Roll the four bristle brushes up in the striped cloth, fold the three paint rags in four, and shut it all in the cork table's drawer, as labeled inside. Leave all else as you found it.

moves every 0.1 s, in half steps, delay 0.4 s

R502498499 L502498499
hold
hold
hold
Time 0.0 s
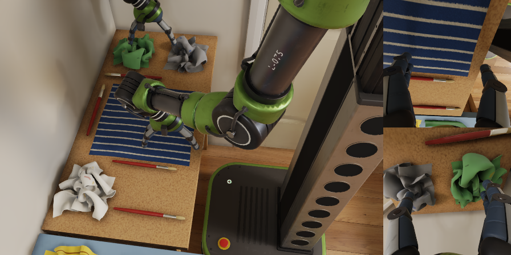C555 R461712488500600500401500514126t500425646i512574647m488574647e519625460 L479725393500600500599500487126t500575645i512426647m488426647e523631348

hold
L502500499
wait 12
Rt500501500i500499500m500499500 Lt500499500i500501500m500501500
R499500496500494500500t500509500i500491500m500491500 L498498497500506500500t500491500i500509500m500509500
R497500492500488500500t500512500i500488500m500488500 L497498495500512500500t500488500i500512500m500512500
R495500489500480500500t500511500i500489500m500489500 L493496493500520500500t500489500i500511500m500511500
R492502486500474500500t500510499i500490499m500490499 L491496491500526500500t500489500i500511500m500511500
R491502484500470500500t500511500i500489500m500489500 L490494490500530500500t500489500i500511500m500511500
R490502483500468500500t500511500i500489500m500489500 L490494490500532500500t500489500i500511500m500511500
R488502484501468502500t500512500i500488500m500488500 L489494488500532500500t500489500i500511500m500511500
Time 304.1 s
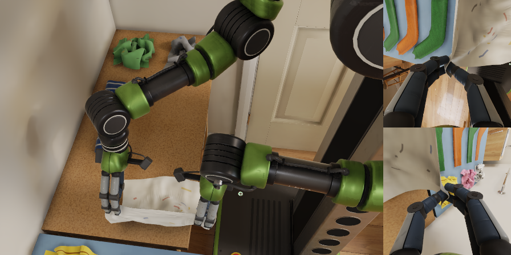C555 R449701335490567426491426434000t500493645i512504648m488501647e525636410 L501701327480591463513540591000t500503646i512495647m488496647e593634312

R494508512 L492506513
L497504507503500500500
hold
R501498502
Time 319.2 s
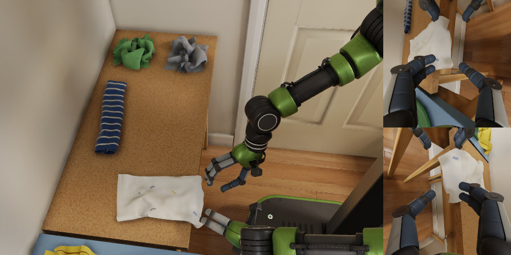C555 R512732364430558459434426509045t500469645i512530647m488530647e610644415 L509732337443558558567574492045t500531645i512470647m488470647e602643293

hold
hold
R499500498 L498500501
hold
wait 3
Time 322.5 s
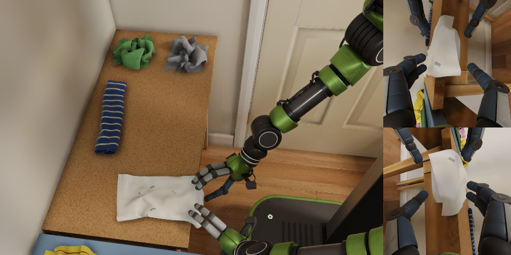C555 R503737361416525452469405504074t500454645i512545647m488545647e602646412 L501738341432526569532595495080t500549646i512452647m488452647e594645296

R500502503495486503500 L502500503493480505500
R498500504495482506500 L502502503492472506500
R493500505495480506500 L502502503491468509500
R491498504496482508500 L500500503493470507500
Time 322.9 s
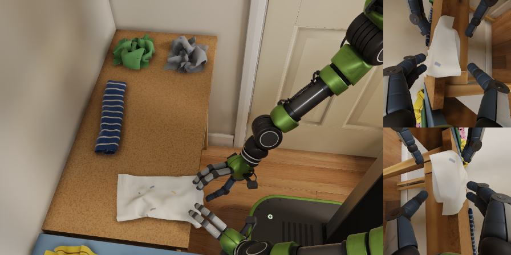C555 R503737361416525451469405504074t500454645i512545647m488545647e602646412 L501738341431526567532595496080t500549646i512452647m488452647e594645295

R485498503496486508500 L500496503494474509500
R485498503497490507500 L498498504495476506500
R485500503 L498496504497478507500
R487500502 L492496503499484506500
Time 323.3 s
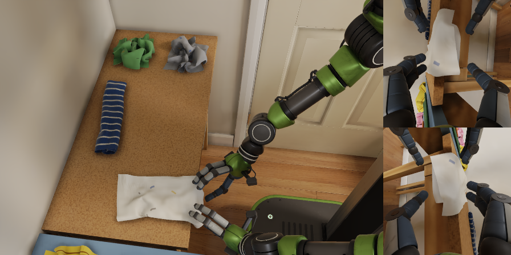C555 R503737361420522444471404504074t500454645i512545647m488545647e600646410 L501739341423527557530595495080t500549646i512452647m488452647e596644291

R487500502 L490496503498488504500
R487500502 L485498503498492504500
R487498502 L485500503500494503500
R490498503 L485500503500496503500
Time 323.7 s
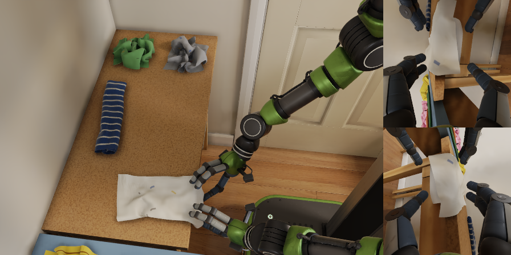C555 R501737362423518439474403504074t500454645i512545647m488545647e596647409 L501739341415526545527596496080t500549646i512452647m488452647e594644287

R490498503 L487500502
R491500501500498503500 L487498502
R491500501 L486498500
R491500501 L484498502
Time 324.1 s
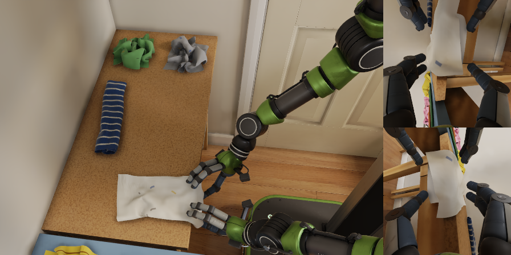C555 R498737362423518438475403504074t500454645i512545647m488545647e594647408 L499738342412524540525597497080t500549646i512452647m488452647e592645286

R491498501500500500500 L484500502
R491500501 L487500502
R491500501 L487500502501498502500
R493500500 L491498501
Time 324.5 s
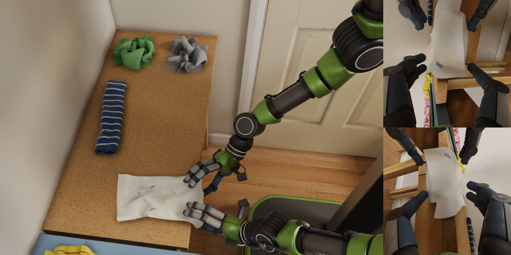C555 R497737362424517438475403504074t500454645i512545647m488545647e592647408 L496738342411524539525597497080t500549646i512452647m488452647e591645288

R496498501
hold
hold
hold
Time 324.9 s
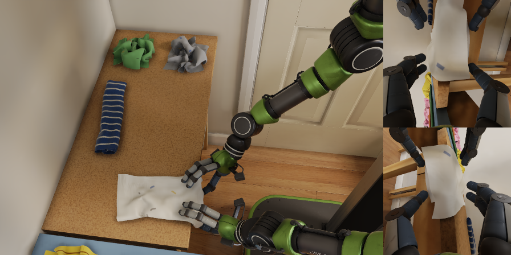C555 R495737363424517438475403504074t500454645i512545647m488545647e591647407 L494738342411524539524597497080t500549646i512452647m488452647e589646289

hold
L500500500
Rt500506500i500494500m500494500 L500498500t500495500i500506500m500505500
R503496500t500512500i500488500m500488500 L503494500t500488500i500512500m500511500
R504492499t500512500i500488500m500488500 L503490500499502498500i500512500m500511500
R507488500t500512500i500488500m500488500 L504486499t500488500i500512500m500512500
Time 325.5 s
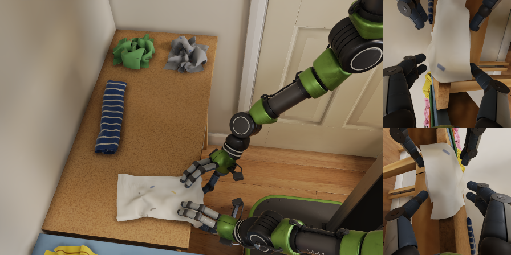C555 R494737363424517438475403504074t500454645i512545647m488545647e590647407 L493738342411523539524597497080t500549646i512452647m488452647e589646289

R507488500500500497500t500512500i500488500m500488500 L504486499499500496500t500488500i500512500m500512500
R506486498499500496500t500503500i500498500m500497500 L506486498499500496500t500488500i500512500m500512500
R509488499498500494500t500501500i500499500m500499500 L509486499500500493500t500498499i500502499m500502499
R509488499500500493500t500502500i500499500m500498500 L509486499500500493500t500491498i500507499m500507499
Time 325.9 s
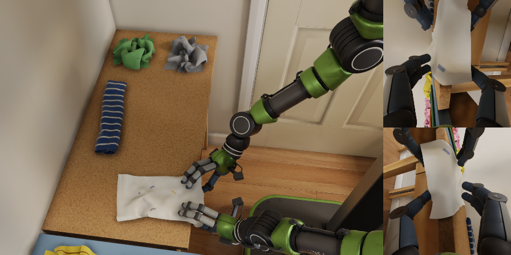C555 R495736363424517438475403504050t500466645i512533647m488533647e591647408 L493737342411524539525597497057t500537646i512464647m488463647e590645289

R509488499499500491500t500512497i500491498m500491498 L509486499499500491500t500483495i500512497m500513497
R510488497499500491500t500501500i500499500m500499500 L512486499499500491500t500475491i500518495m500518495
R513486498499500491500t500504499i500499500m500498500 L513482498499500491500t500476492i500514496
R516484498499500491500t500514497i500495499m500494499 L516478498499500491500t500476492i500509498m500509498
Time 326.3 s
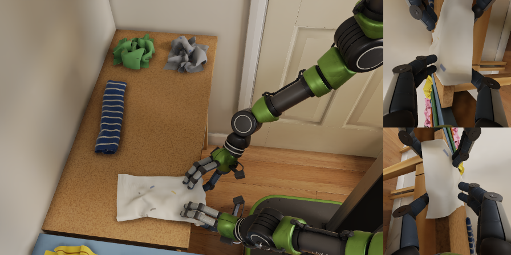C555 R495735363424519438473404504043t500469646i512529647m488528647e593647408 L494735342412526539527596497040t500530646i512472646m488472647e591645288

R518484497497500490500t500503499i500500501m500499500 L518476497499500491500t500477492i500503500m500505499
R516484498496500488500t500512497i500495499m500495499 L519474499500500490500t500479494i500501501m500503500
R512484499498500487500t500502499i500501501m500502501 L513478501499500488500t500488497i500498501m500500501
R510492500498500484500t500507498i500495499m500496499 L512490499498500487500t500500502i500498502m500498502
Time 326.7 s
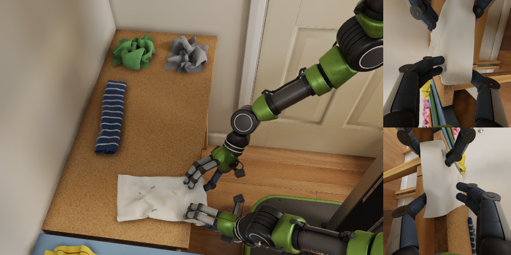C555 R496734362425523438467406504042t500465647i512525646m488523646e597647409 L494735342414533539533594495024t500528646i512488642m488486643e594644286

R509494499498500484500t500499501i500501501m500502501 L510492497497500485500t500504503i500498502m500498502
R509490499497500485500t500504501 L513492498498500487500t500505503i500497502m500498502
R509486499498500487500t500503501m500503501 L515490497498500487500m500498501
Rt500506499i500494499m500494499 Lt500503502
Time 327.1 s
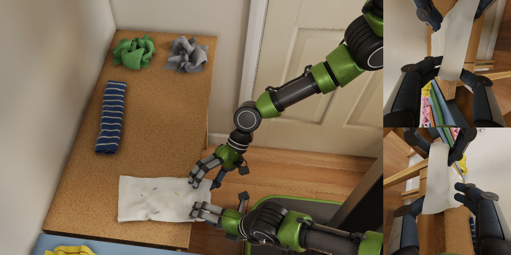C555 R499731362427527438461408506033t500471645i512522646m488521646e599646409 L498731342416538538539592495004t500509641i512488644m488488644e597643285

Rt500502500i500501500m500501500 Li500499501
R504498499i500501500 Lt500502501i500499501m500499501
hold
hold
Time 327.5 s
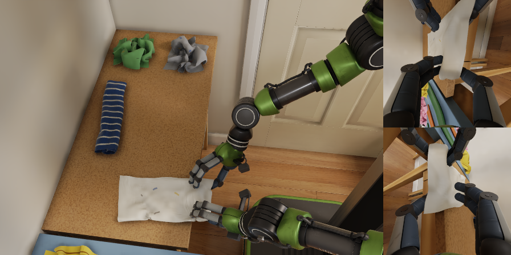C555 R500730362429532437454411507031t500475646i512522647m488522647e601646409 L499730341419544538545589494011t500514644i512486645m488486646e598643284

hold
R503500500499500498500t500505500i500495500m500495500 L507500500499500496500
R504500499499500496500 L512502499500500493500t500502501i500498500m500498500
R506500501498500494500t500505500i500495500m500495500 L516498498499500491500t500505501i500495500m500495500
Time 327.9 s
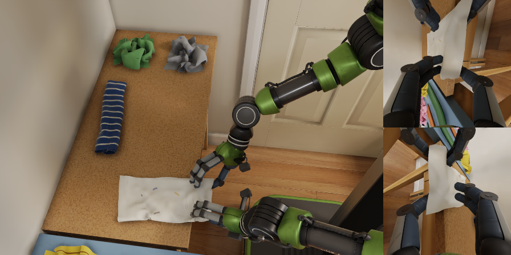C555 R500730362429533437453412507029t500476646i512522647m488522647e601646409 L500730341419545538546588494014t500516645i512485646m488484647e599643284

R506500498t500505500i500495500m500495500 L513494498500500493500t500507500i500494500m500494500
R507502500498500494500t500505500i500495500m500495500 L513492498500500493500t500506500i500495500
R507502500500500493500t500505500i500495500m500495500 L512494499498500494500
R507502500t500505500i500495500m500495500 L509494499
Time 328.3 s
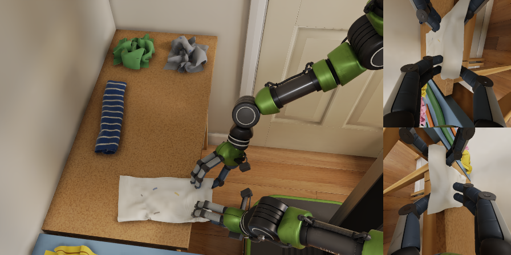C555 R501730362430533437452412507022t500480646i512519647m488519647e601646409 L501730341420547538548587494016t500517645i512484646m488484647e599643284

R506502498501500494500t500505500i500495500m500495500
R504502499499500496500t500505500i500495500m500495500 L504496499
Rt500505500i500495500m500495500
Rt500505500i500495500m500494500
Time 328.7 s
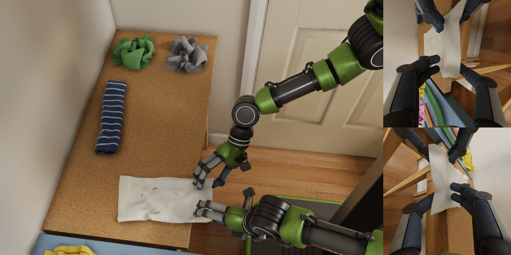C555 R502730362431536437449414508011t500485646i512513647m488513647e601646409 L503729341422550537552585493027t500523645i512479646m488479647e600642283

Rt500505500i500494500m500494500
Rt500506499i500494499m500493499
Rt500502499i500492499m500492499
Rt500509496i500493497m500492497 L500500500
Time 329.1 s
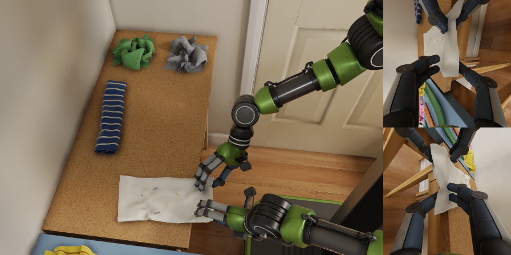C555 R502731362432537437447416508001t500491646i512508647m488508647e601646409 L503729341422551537552585493028t500523645i512478646m488478647e601642282

R502500499t500518491i500487493m500486493 Lt500495500i500505500m500505500
R504502499t500526486i500482490m500480489 L502500499
R506504498t500526486i500481490 L504502499t500495500m500505500
Lt500495500i500505500m500505500
L506504501t500495500i500505500m500505500
R503500500 L506504501t500495500m500505500
